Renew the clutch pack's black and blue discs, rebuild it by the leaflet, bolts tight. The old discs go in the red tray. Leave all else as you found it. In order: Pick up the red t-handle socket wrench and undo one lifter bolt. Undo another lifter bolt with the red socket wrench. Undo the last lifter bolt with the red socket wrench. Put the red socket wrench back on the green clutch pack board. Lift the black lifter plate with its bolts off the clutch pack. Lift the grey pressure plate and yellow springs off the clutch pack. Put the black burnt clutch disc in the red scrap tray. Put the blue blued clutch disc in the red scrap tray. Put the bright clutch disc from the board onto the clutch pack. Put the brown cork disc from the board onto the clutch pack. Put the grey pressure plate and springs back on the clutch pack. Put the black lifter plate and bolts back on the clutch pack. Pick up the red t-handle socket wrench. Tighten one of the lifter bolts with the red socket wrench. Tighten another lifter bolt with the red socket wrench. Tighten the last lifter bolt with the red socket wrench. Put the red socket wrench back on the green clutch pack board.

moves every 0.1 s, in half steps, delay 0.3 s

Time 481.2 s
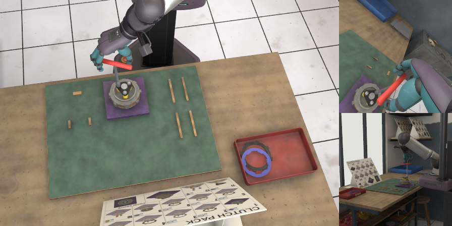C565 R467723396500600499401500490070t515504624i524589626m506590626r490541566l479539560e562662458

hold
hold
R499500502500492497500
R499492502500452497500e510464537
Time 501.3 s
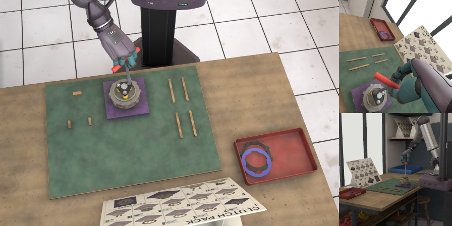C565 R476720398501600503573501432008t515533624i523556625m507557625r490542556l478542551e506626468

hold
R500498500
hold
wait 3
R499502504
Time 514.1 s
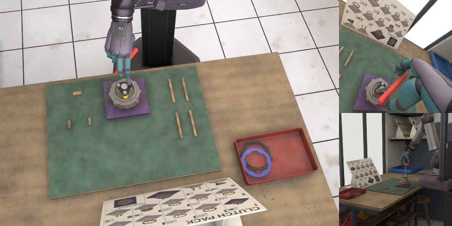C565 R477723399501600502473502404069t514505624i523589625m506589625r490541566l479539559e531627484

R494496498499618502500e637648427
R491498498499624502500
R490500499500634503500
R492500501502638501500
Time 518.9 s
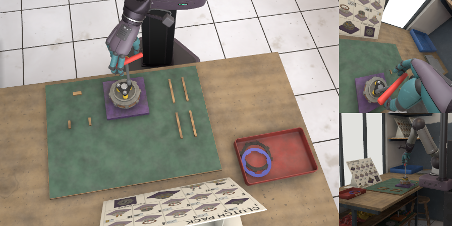C565 R477723398501600501438501422069t514505624i523589625m506589625r490541566l479539559e547636480

R492500501502638501500
R493500502502606501500
R495500503502562501500
R496500505500526500500
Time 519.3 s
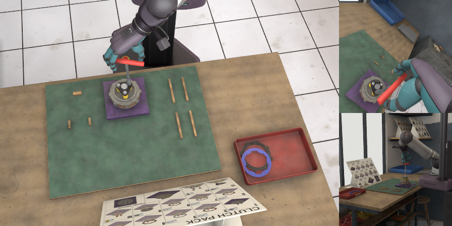C565 R477722397501600500402501478069t514505624i523589625m506589625r490541566l479539559e566661467

hold
hold
hold
R500492500500452497500
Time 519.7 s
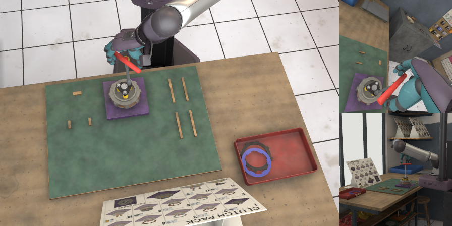C565 R476722397499600500403499524069t514505624i523589625m506589625r490541566l479539559e567674455

R502484501500406497500
R503478505500374500500e475364617
R502478507499370502500e438340623
R502480504499376502500e397332617
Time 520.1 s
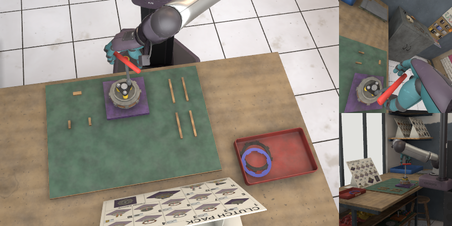C565 R476722397500600500402500520069t515505624i523589625m506589625r490541566l479539559e567673456

R502482504499384502500e362336606
R500484506499390502500e331350599
R500488506497392500500e317376584
R499494507498394499500e308404566
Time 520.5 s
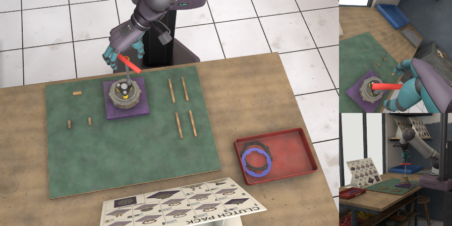C565 R477719397501600501412501452069t515505624i523589625m506589625r490541566l479539559e560648475

R499500507500394500500e302428553
R498500506499404502500
R496496505497416500500
R497492503496426499500
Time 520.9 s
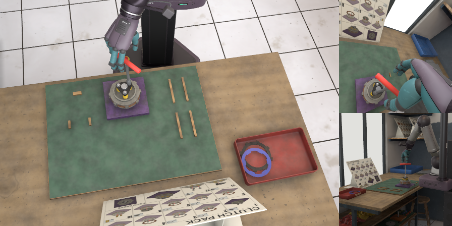C565 R478717398501600501463502407069t515505624i523589625m506589625r490541566l479539559e524624491

R500494503496430499500
R500496503497420500500e509512430
R499498504498398499500
R496498505498376499500
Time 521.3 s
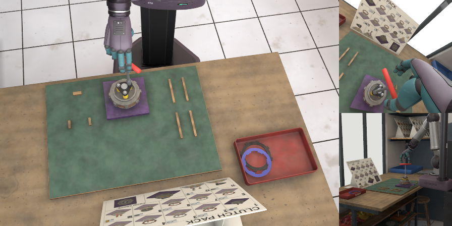C565 R477717399500600501505501400069t515505624i523589625m506589625r490541566l479539559e509620492

R495500503500360497500
R493504505500352497500e476554354
R492514506500350497500e469560362
R492524506501384496500
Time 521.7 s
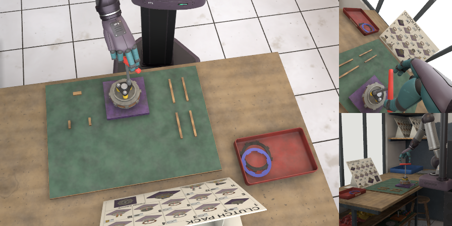C565 R477716399499600501555501416069t515505624i523589625m506589625r490541566l479539559e510623478

R496534505503472497500
R502534504501560498500
R505524504502618501500e530466570
R506510502500642500500e539456603
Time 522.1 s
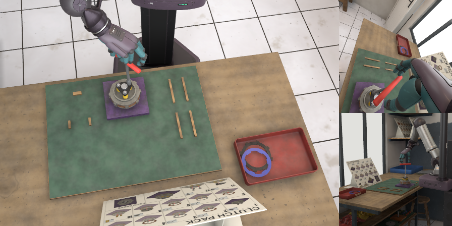C565 R477718399499600499598500481069t515505624i523589625m506589625r490541566l479539559e506631457

R503502500500650500500e536454625
R501500498500646500500
R500500500498632499500
R498500499497616500500e517482598
